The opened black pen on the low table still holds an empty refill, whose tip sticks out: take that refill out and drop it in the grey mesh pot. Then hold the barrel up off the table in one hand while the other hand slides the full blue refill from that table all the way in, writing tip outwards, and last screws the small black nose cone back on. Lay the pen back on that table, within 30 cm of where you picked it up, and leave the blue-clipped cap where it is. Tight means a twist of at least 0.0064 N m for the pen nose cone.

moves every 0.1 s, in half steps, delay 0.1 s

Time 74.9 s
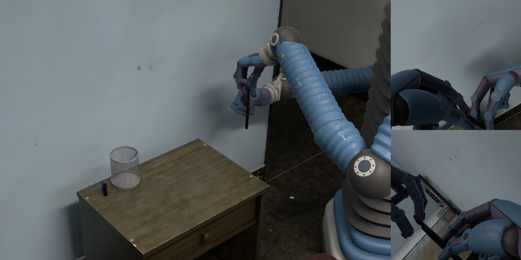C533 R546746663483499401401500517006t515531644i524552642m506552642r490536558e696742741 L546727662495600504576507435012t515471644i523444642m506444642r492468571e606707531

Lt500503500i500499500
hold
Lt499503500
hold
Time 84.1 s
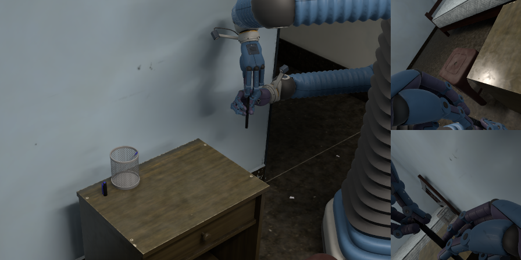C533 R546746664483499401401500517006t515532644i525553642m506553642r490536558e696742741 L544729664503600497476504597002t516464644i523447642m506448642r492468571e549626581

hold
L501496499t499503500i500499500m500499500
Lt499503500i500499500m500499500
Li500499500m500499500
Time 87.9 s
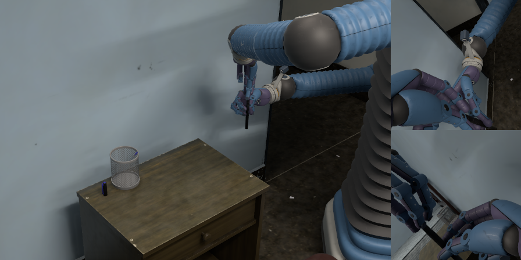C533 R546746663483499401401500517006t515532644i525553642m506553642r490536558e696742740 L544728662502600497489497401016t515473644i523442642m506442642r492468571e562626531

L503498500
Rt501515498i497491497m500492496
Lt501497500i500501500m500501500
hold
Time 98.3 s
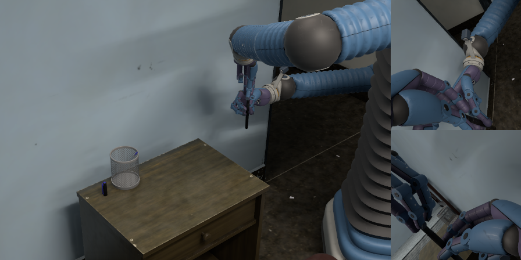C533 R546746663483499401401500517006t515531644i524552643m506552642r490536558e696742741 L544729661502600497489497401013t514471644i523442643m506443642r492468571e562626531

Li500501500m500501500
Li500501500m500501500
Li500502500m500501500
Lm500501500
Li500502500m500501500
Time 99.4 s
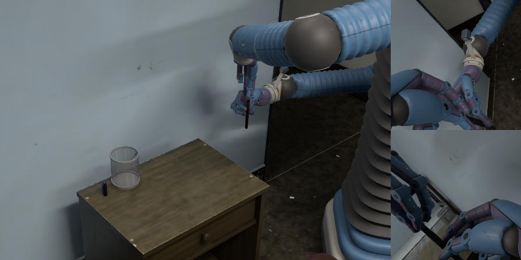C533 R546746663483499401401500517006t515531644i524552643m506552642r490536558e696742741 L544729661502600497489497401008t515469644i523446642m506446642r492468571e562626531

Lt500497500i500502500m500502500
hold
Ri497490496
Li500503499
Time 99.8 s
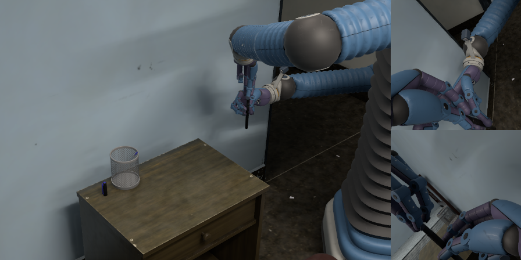C533 R545746663483499401401500517006t515531644i524552643m506552642r490536558e696742741 L544729661502600497489497401005t515467644i523447643m506448642r492468571e562626531

hold
Lt500499499
Li499502499
hold
hold
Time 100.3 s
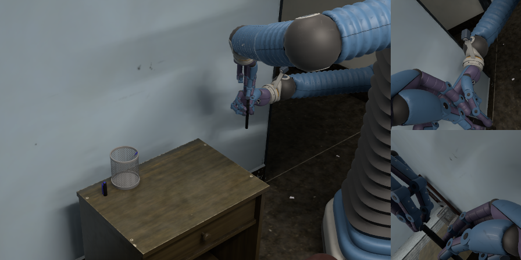C533 R546746663483499401401500517006t515531644i524552643m506552642r490536558e696742741 L544729661502600497489497401004t515466644i523448643m506448642r492468571e562626531

L500498500500518500500
L500498500501538499500
L499498501501558499500
L497496503501570499500e491542533
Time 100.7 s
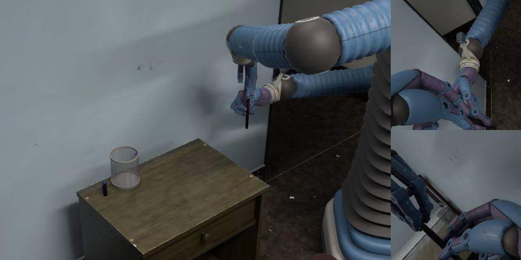C533 R546746663483499401401500517006t515531644i524552643m506552642r490536558e696742741 L544729661502600497472498404003t515466644i523447643m506448642r492468571e562632532

L497496503501576499500
L499496504501576499500e482526554
L500498503500576497500
L500498503500576497500e477510569
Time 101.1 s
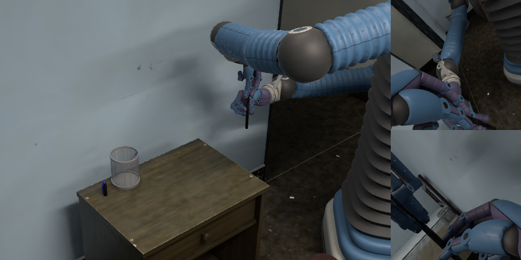C533 R545746663483499401401500517006t515531644i524552643m506552642r490536558e696742740 L544729662502600498432500427003t515466644i523447643m506448642r492468571e560637539

L500498503500576497500
L499496504501576499500e477498574
L499496504501576499500
L499496504500576500500e480492574
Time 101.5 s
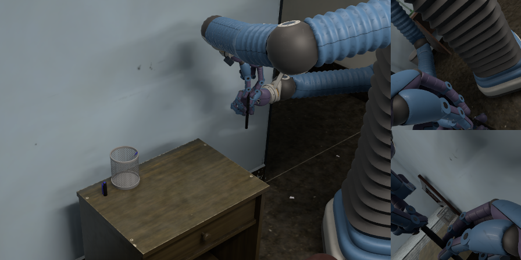C533 R546746663483499401401500517006t515531644i524552643m506552642r490536558e696742740 L543729663503600498402502480003t515466644i523447642m506448642r492468571e555638556

L500498503500576500500
L501498501500576500500e484486567
L501498501500576500500
L501496501500576500500e488480560
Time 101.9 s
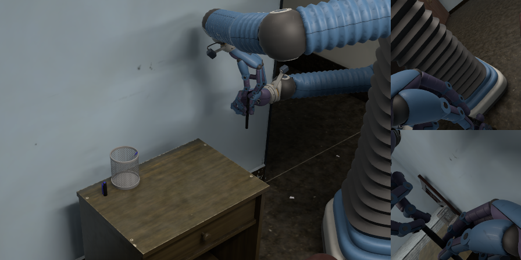C533 R546746664483499401401500517006t515531644i524552643m506552642r490536558e696742740 L543729663503600498406504533003t515466644i523447642m506448642r492468571e552635568

L503496503500576500500
L503496503500576500500e490476551
L503498500500576500500
L504496501501574499500e494472536
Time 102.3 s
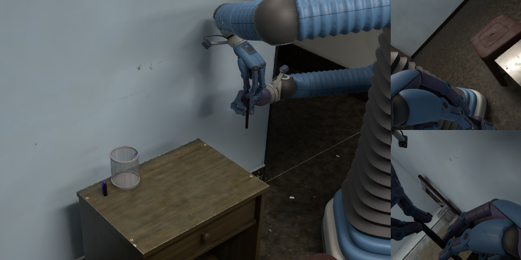C533 R546746664483499401401500517006t515531644i524552643m506552642r490536558e696742741 L544729664503600497437504578003t515466644i523447642m506448642r492468571e550630577

L503496500501564499500
L503496500500550500500
L503498497500528500500
hold
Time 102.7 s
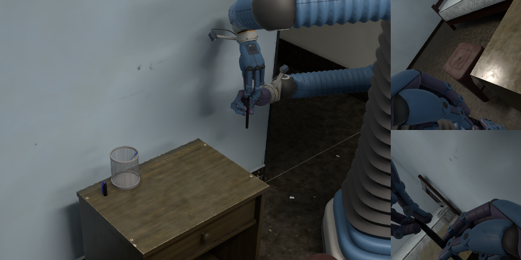C533 R546746664483499401401500517006t515531644i524552643m506552642r490536558e696742740 L544729664503600497474504597003t515466644i523448642m506448642r492468571e549626581

hold
hold
Lt499503500i500499500m500499500
hold
hold
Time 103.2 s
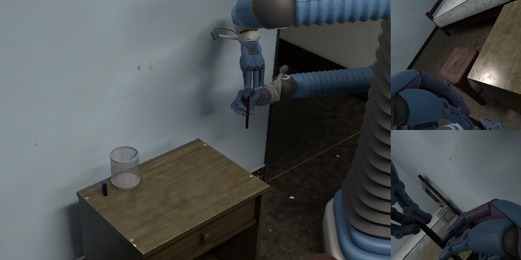C533 R546746664483499401401500517006t515531644i524552643m506552642r490536558e696742740 L544729664503600497476504597005t514467644i523447643m506447642r492468571e549626581

Lt500503500i500499500m500499500
Lt500503500m500499500
Lt500503500i500499500m500499500
Lt500503500i500499500m500499500
Lt500503500i500499500m500499500
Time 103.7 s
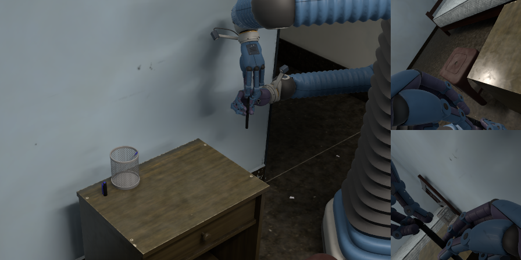C533 R546746664483499401401500517006t515531644i524552643m506552642r490536558e696742740 L544729664503600497476504597009t514470644i523446642m506446642r492468571e549626581

Lt499503500i500499500m500499500
Lt499503500i500499500m500499500
Li500499500m500499500
Li500499500m500499500
Li500499500m500499500
Li500499500m500499500
Li500499500m500499500
L501498499500492500500i500499500m500499500
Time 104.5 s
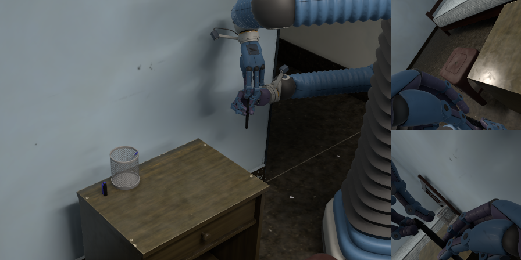C533 R546746664483499401401500517006t515531644i524552643m506552642r490536558e696742740 L544729664503600497476504597014t514473644i523443643m506443642r492468571e549626581

L500498500499474501500i500499500m500498500
L499498499500454503500i500499500e503520491
L500498497500438503500m500499500
L498496496499430501500
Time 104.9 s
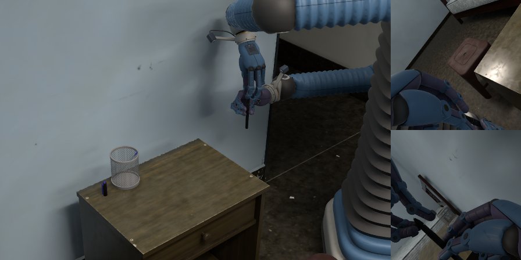C533 R545746664483499401401500517006t515531644i524552643m506552642r490536558e696742740 L544729664502600497449504586016t514473644i523442643m506442642r492468571e550629579

L498498496499428501500e506530470
L498496496499426501500
L498496496500426503500e508522456
L501496496500426503500
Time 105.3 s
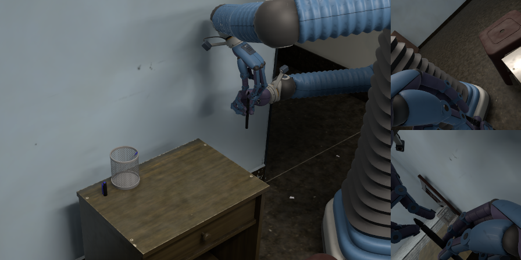C533 R546746664483499401401500517006t515531644i524552643m506552642r490536558e696742740 L543729664502600497416504554016t514473644i523442643m506442642r492468571e551634573

L501498496500426503500e511522450
L501498496499426501500
L500496494499426501500e515514443
L500496494500428503500
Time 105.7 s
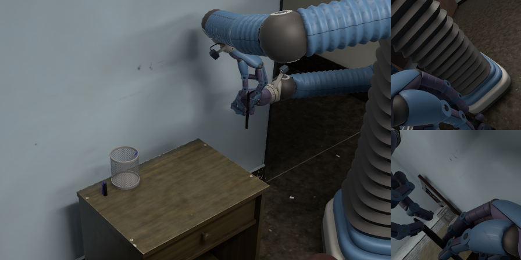C533 R546746664483499401401500517006t515531644i524552643m506552642r490536558e696742740 L543729663502600496400502503016t514473644i523442643m506442642r492468571e553637562

L503496494500428503500e519510436
L504498496500426503500
L503496497500426503500e522502433
L503496497500426503500
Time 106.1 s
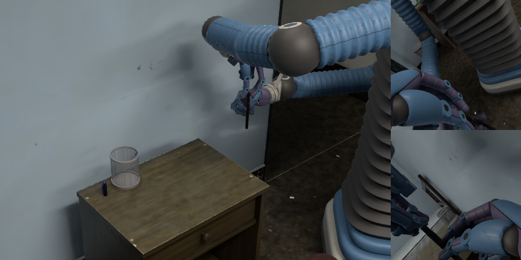C533 R546746664483499401401500517006t515531644i524552643m506552642r490536558e696742740 L543729662502600496416500446016t514473644i523442643m506442642r492468571e558639546

L503496497500428503500e519490444
L504498496500428503500
L504496498500426503500e515472454
L507498498500428503500
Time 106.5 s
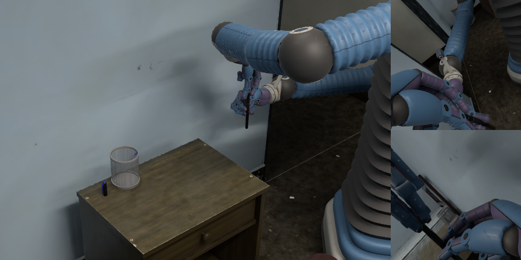C533 R546746663483499401401500517006t515531644i524552643m506552642r490536558e696742740 L544729662503600497454498411016t514473644i523442643m506442642r492468571e562635535

Rt500515499i498490495 L506496500499432504500
L504498498497436503500e498450490
L506496500499438501500e502472489
L507496501500440503500e516528474
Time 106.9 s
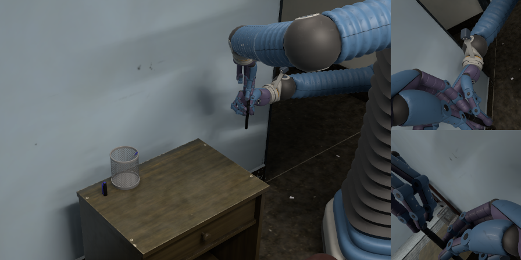C533 R546746663483499401401500517006t514531644i524552642m506552642r490536558e696742740 L544729661502600496494496400016t514473644i523442643m506442642r492468571e562627532

L507498501500438503500e530584465
L506498500499432501500
Rt503516499 L503496500497428503500
L503496503499426504500
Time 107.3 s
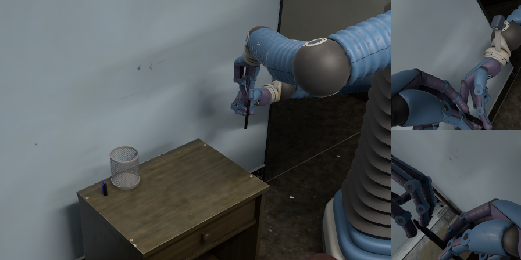C533 R545746663483499401401500517006t514531644i524551642m506552642r490536558e696742740 L545729661503600497545496411016t514473644i523442643m506442642r492468571e568641525

L503498503499426504500
L503498503497426503500e506566522
L503496503496426504500
L502498504496424504500e495552547
